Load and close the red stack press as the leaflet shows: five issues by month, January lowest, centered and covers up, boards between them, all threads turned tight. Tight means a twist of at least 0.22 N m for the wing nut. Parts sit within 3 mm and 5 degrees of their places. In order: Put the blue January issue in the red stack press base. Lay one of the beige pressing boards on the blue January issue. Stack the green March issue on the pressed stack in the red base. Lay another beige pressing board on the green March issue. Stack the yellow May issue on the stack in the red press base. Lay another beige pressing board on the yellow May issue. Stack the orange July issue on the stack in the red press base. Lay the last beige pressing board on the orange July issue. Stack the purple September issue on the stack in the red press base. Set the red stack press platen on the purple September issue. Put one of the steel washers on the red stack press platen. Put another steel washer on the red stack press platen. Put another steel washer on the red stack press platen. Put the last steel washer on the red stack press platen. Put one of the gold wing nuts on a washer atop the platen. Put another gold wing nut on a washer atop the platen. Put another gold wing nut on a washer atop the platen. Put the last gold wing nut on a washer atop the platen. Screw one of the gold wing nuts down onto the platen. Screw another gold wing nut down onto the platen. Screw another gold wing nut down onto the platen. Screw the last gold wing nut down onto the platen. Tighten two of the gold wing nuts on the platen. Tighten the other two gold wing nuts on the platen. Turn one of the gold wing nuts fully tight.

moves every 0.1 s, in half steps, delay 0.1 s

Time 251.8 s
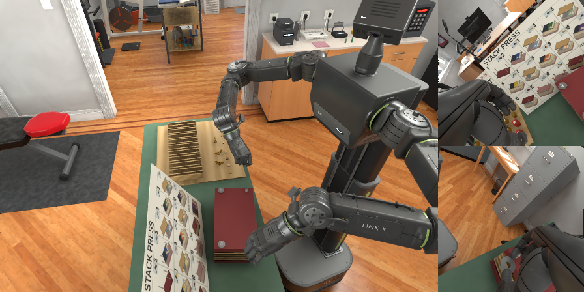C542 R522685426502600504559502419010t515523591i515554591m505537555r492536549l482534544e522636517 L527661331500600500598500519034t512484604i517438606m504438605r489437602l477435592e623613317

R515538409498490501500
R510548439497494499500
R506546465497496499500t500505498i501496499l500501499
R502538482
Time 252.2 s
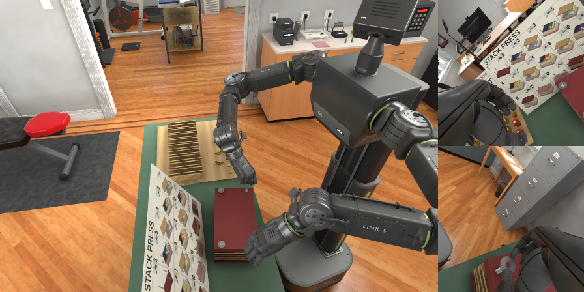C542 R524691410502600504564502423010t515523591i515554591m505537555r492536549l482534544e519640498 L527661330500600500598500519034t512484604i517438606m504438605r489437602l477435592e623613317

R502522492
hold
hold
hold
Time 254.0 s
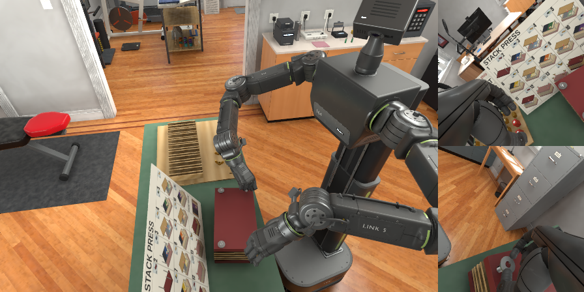C542 R524696408502600503564501423009t515524590i515554592m505537555r492536548l482535544e520643495 L527661330500600500598500519034t512484604i517438606m504438605r489437602l477435592e623613317

R501510502
R501512502
R501512502
R502510503
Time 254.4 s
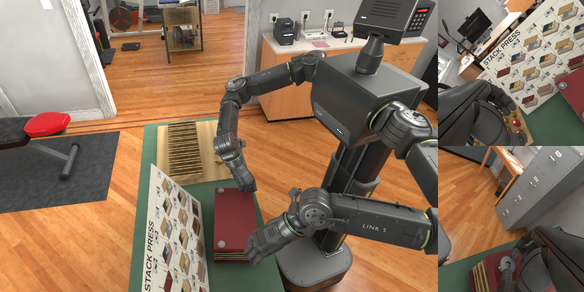C542 R524698408502600503564501423009t515524590i515554592m505537555r492536548l482535544e520644495 L527661330500600500598500519034t512484604i517438606m504438605r489437602l477435592e623613317

R502510503
R502510503
R501510502
R501506502
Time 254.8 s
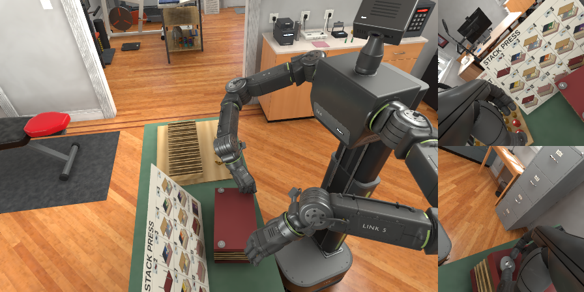C542 R524700408502600503564501423009t515524590i515554592m505537555r492536548l482535544e521645495 L527661330500600500598500519034t512484604i517438606m504438605r489437602l477435592e623613317

hold
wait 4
Rt500502499i500498499
R502496503t500501500i500499500
R502490503t500499500i500501500
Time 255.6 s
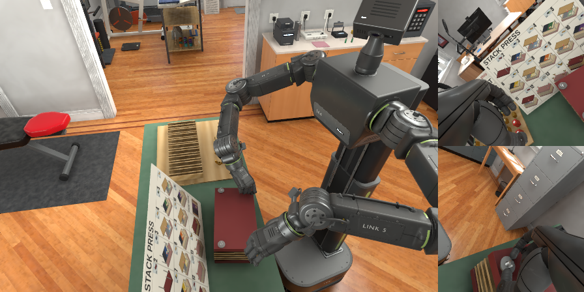C542 R524701408502600503564501423009t515524590i515554592m505537555r492536548l482535544e521645494 L527661330500600500598500519034t512484604i517438606m504438605r489437602l477435592e623613317

R502478503t500498500i500502500
R502466503t500497500i500503500
R501452502t499494501i499506500m500500503r500500502l500499502
R501450502t499496500m500500505r500500503l501498503e490472499
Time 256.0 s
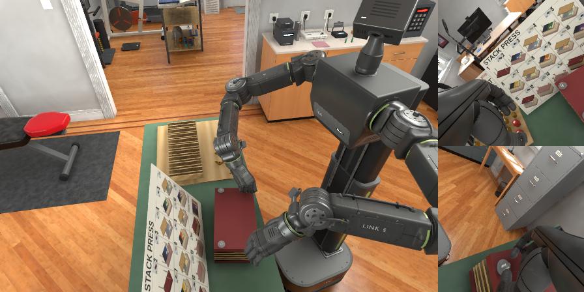C542 R524698408502600503564501423012t514522590i515556592m505537555r492536548l482535544e520644495 L527661330500600500598500519034t512484604i517438606m504438605r489437602l477435592e623613317

R499456503m500500505r500500503l500499504
R502470503m500500505r500498505
R502482503r500498503l500500503
Rr500499503
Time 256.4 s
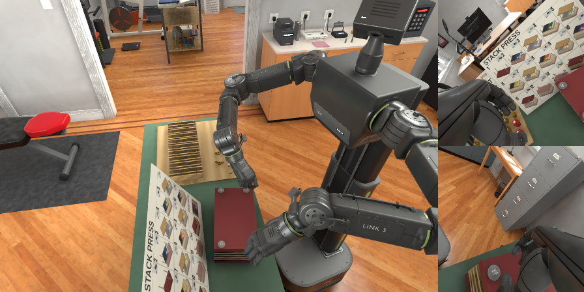C542 R524690408502600503564501423018t514518591i514561592m505537560r492535552l482533547e519640496 L527661330500600500598500519034t512484604i517438606m504438605r489437602l477435592e623613317

hold
Rl500500501
Rr500500501
hold
Rt501498503i499503504m500500504
Rt501491510i500512511m499504519
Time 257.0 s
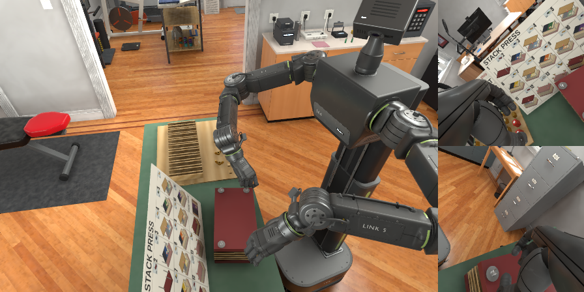C542 R524689408502600503564501423018t513518591i514561592m505537562r492534555l482533550e519640496 L527661330500600500598500519034t512484604i517438606m504438605r489437602l477435592e623613317

Rt500480514i503522513m499522537
Rt501475510i505523508m499544538
Rt499480503i505515501m500547524
Rt499490499i504507499m502534507
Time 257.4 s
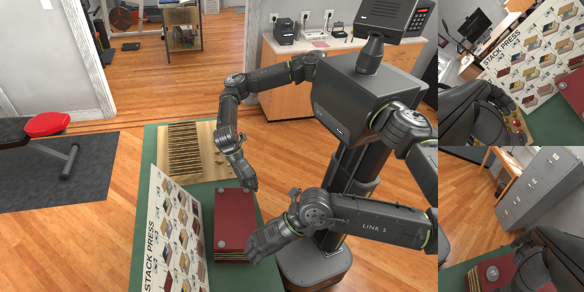C542 R524689408502600503564501423066t514496605i517585605m504565603r492534556l482533550e519640496 L527661330500600500598500519034t512484604i517438606m504438605r489437602l477435592e623613317

Rt498496499m501516500
Rm501506499
R501498504t499502500i500494501m500498499
R495490518500506500500t500508501i500488501m500491500
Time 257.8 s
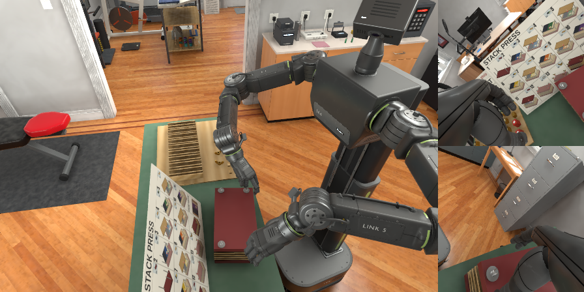C542 R524689408502600503564501423081t513490603i520589604m505589605r492534556l482533550e519640496 L527661330500600500598500519034t512484604i517438606m504438605r489437602l477435592e623613317

R487480535501514502500t500512501i500486501m500488500
R473474568499528503500t500514500i500488500m500487500
R462474599499540503500t500512500i500488500m500488500
R450482628498552501500t500512500i500488500m500488500
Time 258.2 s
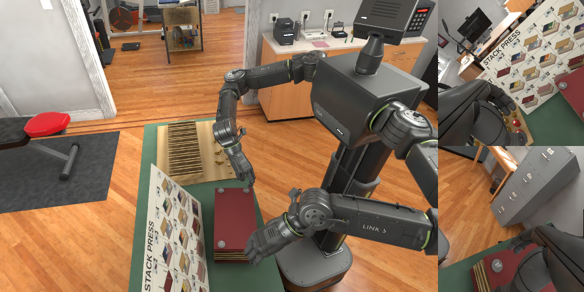C542 R521686415501600503556502417058t513504604i520573605m505575605r492534556l482533550e519638502 L527661330500600501598500519034t512484604i517438606m504438605r489437602l477435592e623613317

R444494641498558501500t500514500i500488500m500488500e543476646
R444510644498560501500t500513500i500490500m500488500e555478639
R445530639498560501500i500495500m500495500e562480624
R448556629499556503500t500503500i500497500m500495500
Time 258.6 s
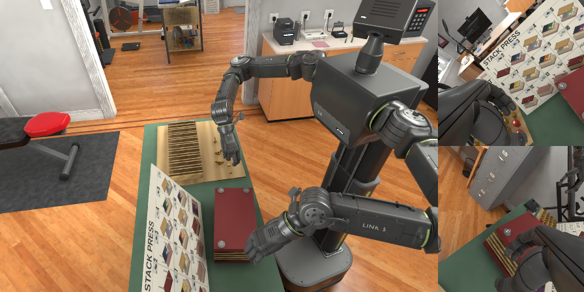C542 R512686439501600501524501403029t513518604i520559605m505561605r492534556l482533550e526634527 L527661331500600500598500519034t512484604i517438606m504438605r489437602l477435592e623613317

R452578620501552502500t500498500m500499500
R456592612501548502500t500503499i500496499m500496499r500500499
R461596602499542503500t500501500i500499500m500498500r499500500
R469588585499534503500t500503500i500498500
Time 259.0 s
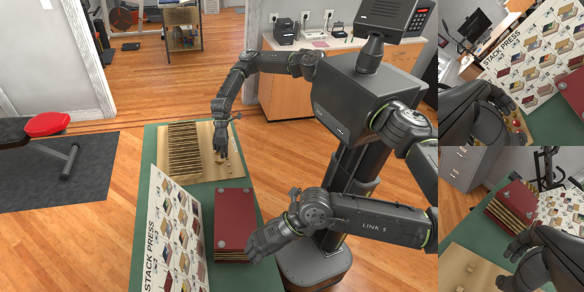C542 R503699459501600501493501400024t513520604i520556605m505558605r492534555l482533550e536634543 L527661331500600500598500519034t512484604i517438606m504438605r489437602l477435592e623613317

R475578564499526503500t500506499i500497499m500497499r500500498l501500498
R485558543501518502500t500500501i500501500m500501500r501500500l501500500
R492540524501512502500t500499500m500501500
R496520512r500500501l500500501
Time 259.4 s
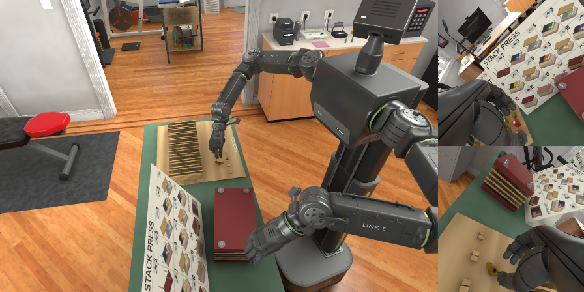C542 R499712470500600500478500402020t513523604i520555605m505556605r492534555l482533549e541636547 L527661331500600500598500519034t512484604i517438606m504438605r489437602l477435592e623613317

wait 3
R503498501
hold
R503498498
hold
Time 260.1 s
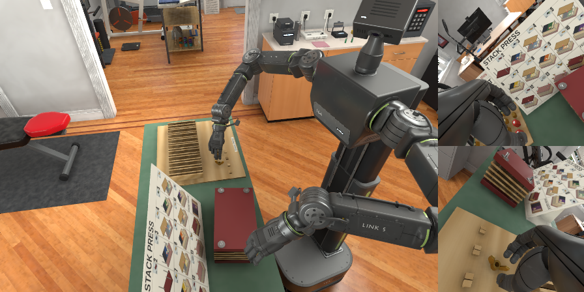C542 R499714471500600500477500403023t513522604i520557605m505557605r492534555l482533550e542637547 L527661331500600500598500519034t512484604i517438606m504438605r489437602l477435592e623613317

R503498498
hold
hold
hold
R502506496t500502500i500499500m500499500
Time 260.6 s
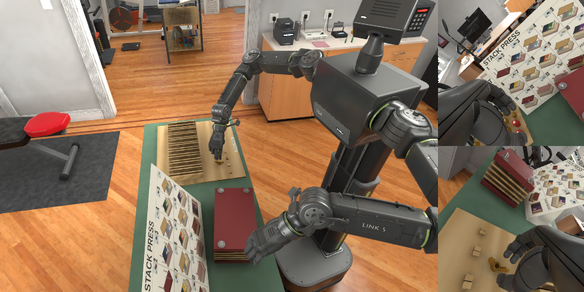C542 R499714470500600500477500403023t513522604i520557605m505557605r492534555l482533550e542637547 L527661331500600500598500519034t512484604i517438606m504438605r489437602l477435592e623613317

R503514491499502498500t500507499i500497499m500497499r500500499l500500499
R503526486t500500501i500499500m500500501r500500501l500500501
R502534484t500504499i500498499m500498499r500500499l501500500
R501536490500502500500t500499501i500500501m500499501r500500501l500500501
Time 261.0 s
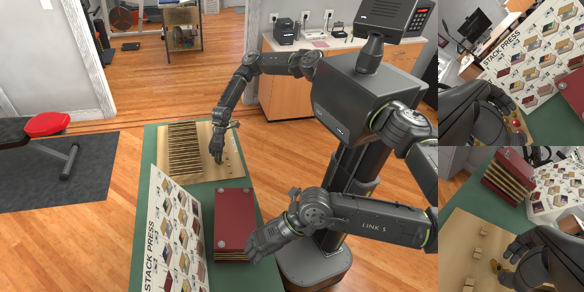C542 R499717468500600500476500403019t513525604i520555605m505556605r492534555l482533550e541638545 L527661331500600500598500519034t512484604i517438606m504438605r489437602l477435592e623613317

R502534496t500503499i500499500m500498499r500500499
R502524499t501507498i500498499m500497499r500500499l500500499
R503516501t500503500i500496500m500496500r500500501l501500500
Rr500500501
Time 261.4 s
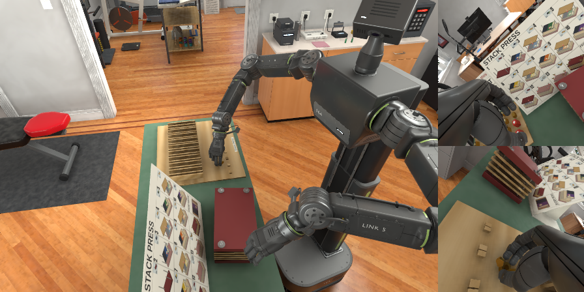C542 R499722467501600500475500403012t513529603i520554604m505553604r492534555l482533550e540641543 L527661331500600500598500519034t512484604i517438606m504438605r489437602l477435592e623613317

Rt499495501m500502501l500500501
Ri500496500
Ri500495500
Ri500495500
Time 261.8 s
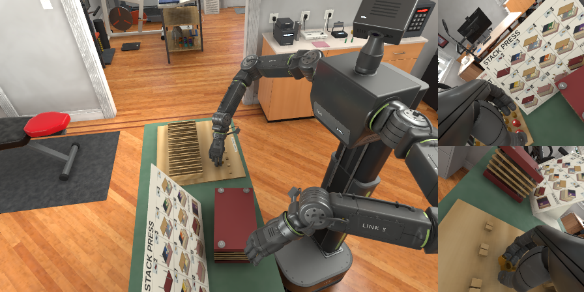C542 R499723467500600500475500403015t512525604i520551605m505554605r492534556l482533550e540642543 L527661331500600500598500519034t512484604i517438606m504438605r489437602l477435592e623613317

R501500502i500494500
Ri500494500
Rt500502500i499497499m500499500
R503496501t501508499i499496498m500495499r500500499l500500499
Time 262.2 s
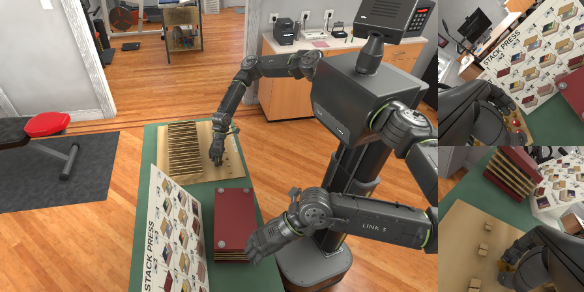C542 R499723467500600500475500403014t512524604i521546606m505555605r492534556l482533550e540642543 L527661331500600500598500519034t512484604i517438606m504438605r489437602l477435592e623613317

R503490501t501514496i498494496m500493497r500500497l501500498
R503474501e496482505
R501464502t501508498i499496499m500496499l501500498
R501460502r500500498l500500498
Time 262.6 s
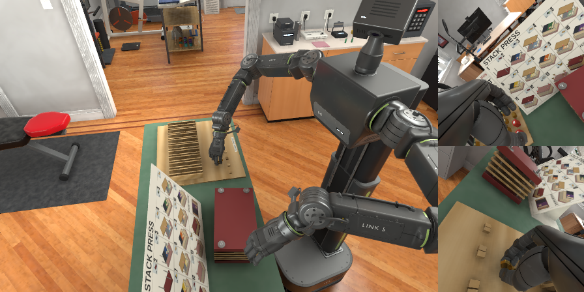C542 R499721467500600500475500403006t513530603i519543604m505552604r492534553l483533549e540641543 L527661331500600500598500519034t512484604i517438606m504438605r489437602l477435592e623613317

R503464501m500495499r500500498l500500498
R503474501t500507498m500494498r500500498l500500498
Ri500497499r500500498l500500498
Rm499494498r500500498
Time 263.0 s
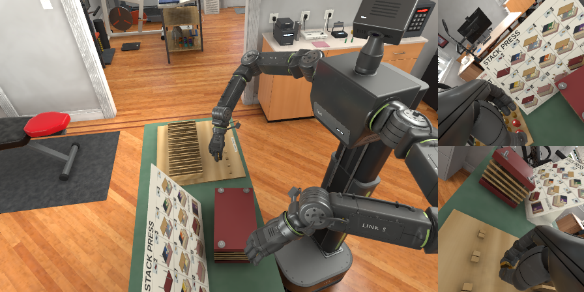C542 R499715467500600500475500403005t513530604i519542605m506552605r492534551l482533546e540638545 L527661331500600500598500519034t512484604i517438606m504438605r489437602l477435592e623613317

hold
Rt500508498r500501498l500501498
hold
R503492493
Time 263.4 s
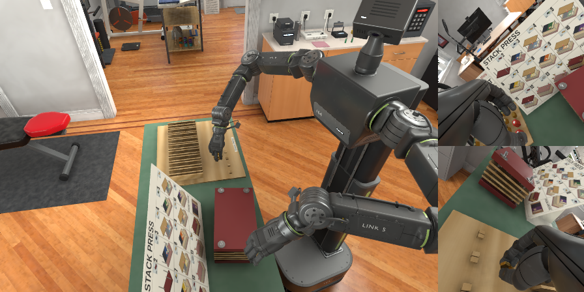C542 R499715467500600500475500403004t513530604i520542605m505551605r492534549l482534544e540637545 L527661331500600500598500519034t512484604i517438606m504438605r489437602l477435592e623613317

R501478480
R503458453r499501499l500501499
R505436423500502500500
R506422396
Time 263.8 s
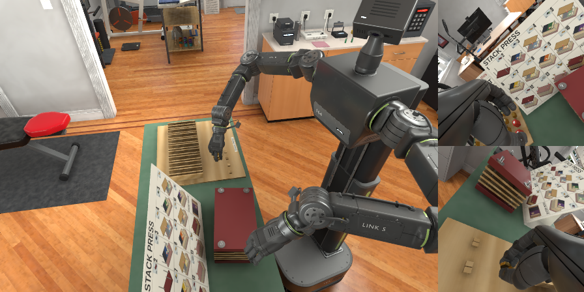C542 R499711463500600500475500403004t513530604i520542605m505551605r492535548l482535543e539637544 L527661331500600500598500519034t512484604i517438606m504438605r489437602l477435592e623613317

R506416374500504500500
R506416362
R507416357498504501500
R508422354e441498388
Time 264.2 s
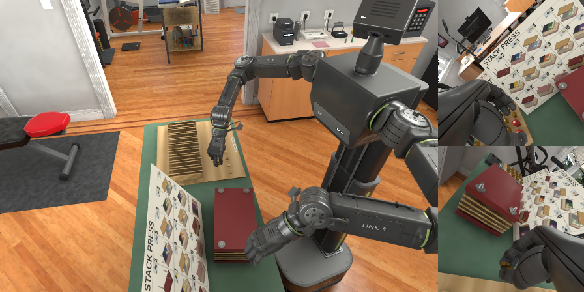C542 R499697441501600500474501404004t513530604i520542605m505551605r491535547l482535543e531638534 L527661331500600500598500519034t512484604i517438606m504438605r489437602l477435592e623613317

R508432354498504501500e445494376
R507448350t499509497m500494497r500501499e453496366
R508466344498504501500t499510496i499497499m500493497e464502354
R508482340498504501500t499512496i499496499e478506345
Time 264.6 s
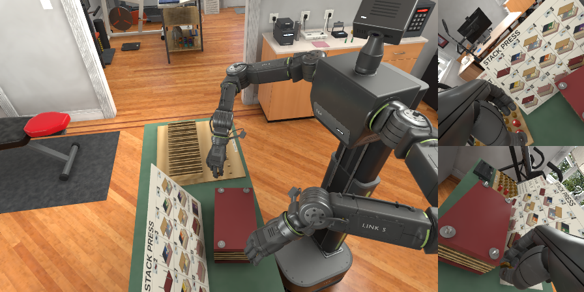C542 R500686415501600500472500404004t513530604i520542605m505551605r491536547l482535543e521637514 L527661331500600500598500519034t512484604i517438606m504438605r489437602l477435592e623613317

R508492337499504503500t499512495m500492496e492506338
R508496337499504503500e506502334
R509500339499504503500e522498333
R510502343497504502500t500512496e538496335
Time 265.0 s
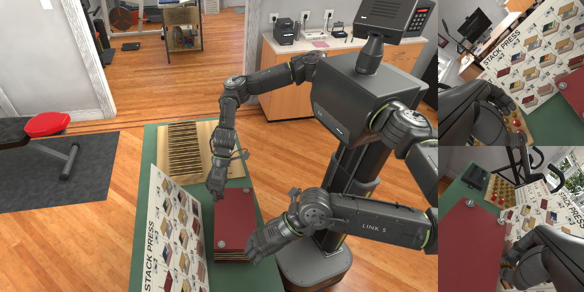C542 R500685387501600501469501405003t512530604i520541605m505551605r491536547l482535543e518638486 L527661330500600500598500519034t512484604i517438606m504438605r489437602l477435592e623613317

R509508353497504502500e552492337
R507518376e559486356
R505530406498504504500e560492380
R502532437
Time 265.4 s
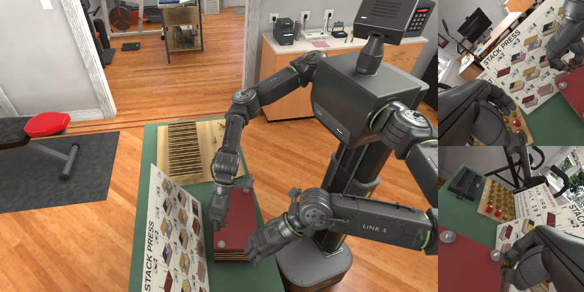C542 R502687362501600501468501405003t512530604i520541605m505551605r491536547l482535543e526636459 L527661330500600500598500519034t512484604i517438606m504438605r489437602l477435592e623613317

R500530464
R501522483
hold
Rt500510497i499498499m500493497
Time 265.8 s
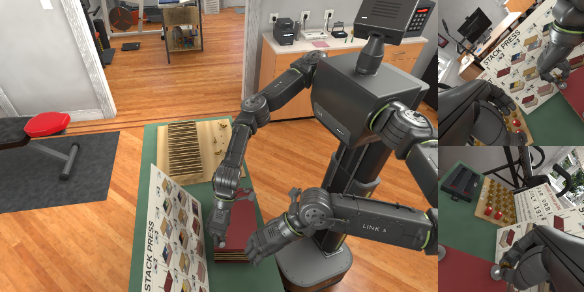C542 R502691354500600500467500406003t512530604i520541605m505551605r491536547l482535543e533636447 L527661330500600500598500519034t512484604i517438606m504438605r489437602l477435592e623613317

Rt500508497i499499499m500494497
hold
hold
R502498503m499494498
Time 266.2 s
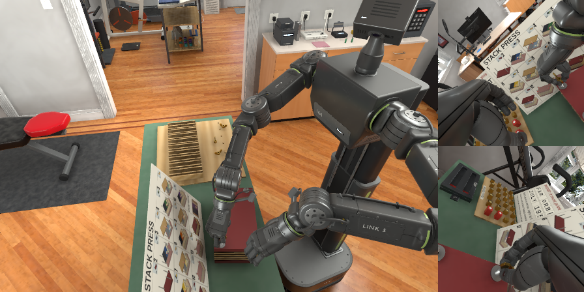C542 R501692354500600500467500406004t512530604i519541605m506551605r491536547l482535543e534637446 L527661330500600500598500519034t512484604i517438606m504438605r489437602l477435592e623613317

hold
R502500503
R502502506
R503504508
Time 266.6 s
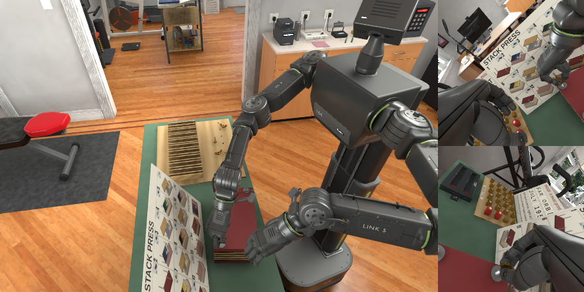C542 R501692354499600500467500406004t512530604i519541605m505551605r491536547l482535543e534637446 L527661330500600500598500519034t512484604i517438606m504438605r489437602l477435592e623613317

R503506508
R503508508
R502508506
R502510503
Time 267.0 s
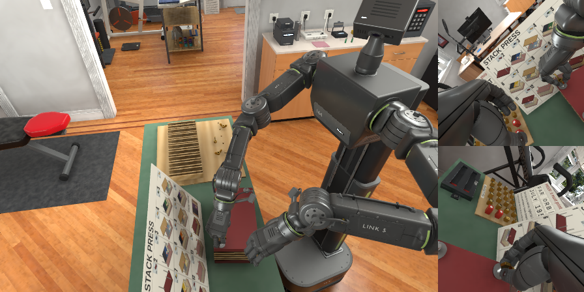C542 R501694355500600500467500406004t512530604i519542605m505551605r491536547l482535543e534638447 L527661330500600500598500519034t512484604i517438606m504438605r489437602l477435592e623613317

R502510503
R502498503
Rt500510497m500494497
R501496504
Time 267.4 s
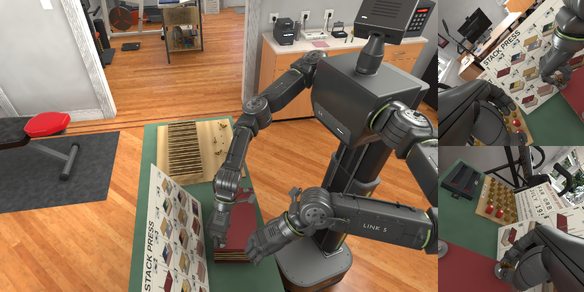C542 R501694355499600500467499406004t512530604i519541604m505551605r491536547l482535543e534638446 L527661330500600500598500519034t512484604i517438606m504438605r489437602l477435592e623613317

Rm500493497
hold
hold
R503494505t500508498i500499500m499494498
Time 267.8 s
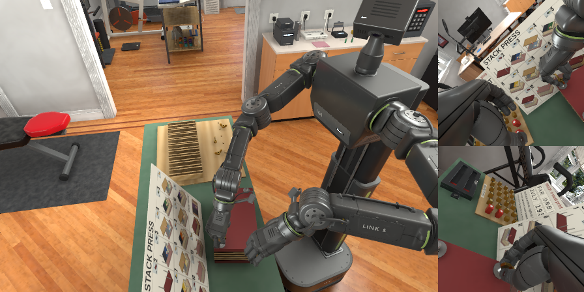C542 R501694355499600500467500406004t512530604i519541604m506551605r491536547l482535543e534638447 L527661330500600500598500519034t512484604i517438606m504438605r489437602l477435592e623613317

R502490503
R502486503m499493497
R502486503
hold
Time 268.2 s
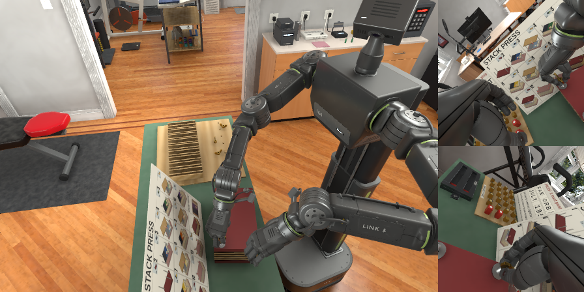C542 R501693355500600500467500406004t512530604i520542605m505551605r491536547l482535543e534637447 L527661330500600500598500519034t512484604i517438606m504438605r489437602l477435592e623613317

R503494505
hold
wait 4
R503498508
hold
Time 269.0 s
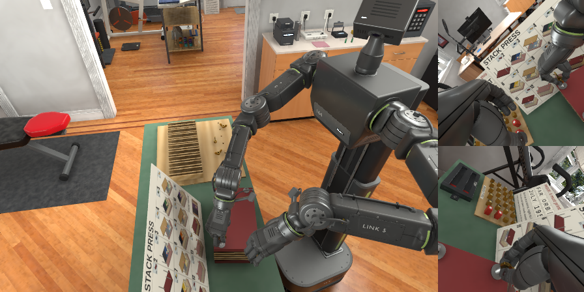C542 R501692355499600500467500406004t512530604i520542605m505551605r491536547l482535543e533637447 L527661330500600500598500519034t512484604i517438606m504438605r489437602l477435592e623613317

hold
hold
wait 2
R504500502
R503504501
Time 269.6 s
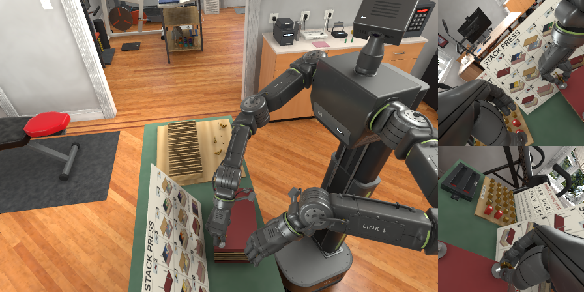C542 R501692355499600500467500406004t512530604i520542605m505551605r491536547l482535543e533637448 L527661330500600500598500519034t512484604i517438606m504438605r489437602l477435592e623613317

R503508501
R504510502
R504510502500500500500
R503510505
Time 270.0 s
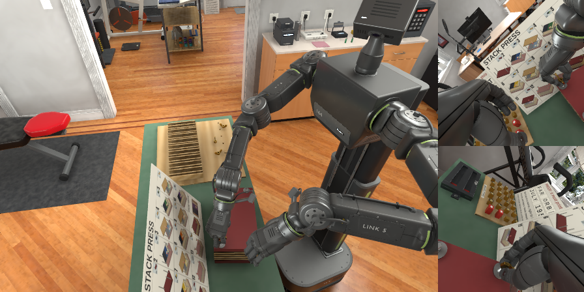C542 R501694355500600500467500406004t512530604i520542605m505551605r491536547l482535543e534638447 L527661330500600500598500519034t512484604i517438606m504438605r489437602l477435592e623613317

R503512505
R502496503t500510496
Ri499498499
Rt500509497
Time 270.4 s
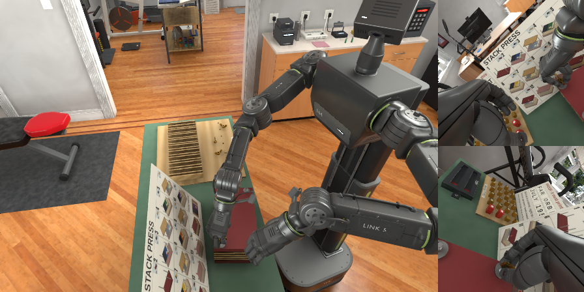C542 R502694355500600500467500406004t512530604i520542605m505551604r491536547l482535543e534638446 L527661330500600500598500519034t512484604i517438606m504438605r489437602l477435592e623613317

hold
hold
hold
R502494506t499508498i500499500
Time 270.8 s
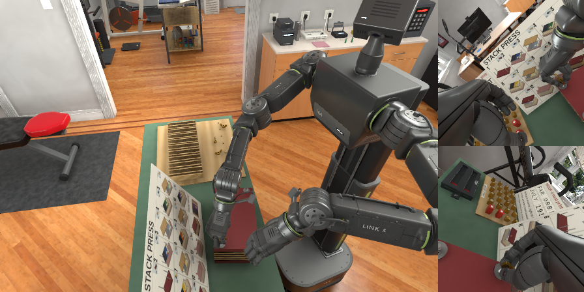C542 R502694355500600500467500406004t512530604i519542605m505551605r491536547l482535543e534638446 L527661330500600500598500519034t512484604i517438606m504438605r489437602l477435592e623613317

R502490506
R503488505
R502486503t499508497i500498499
hold
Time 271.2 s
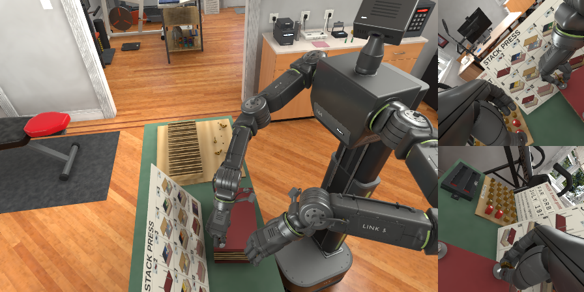C542 R502693355500600500466500406004t512530604i519542605m505551605r491536547l482535543e534638447 L527661330500600500598500519034t512484604i517438606m504438605r489437602l477435592e623613317

hold
hold
hold
R503498505
R503502508
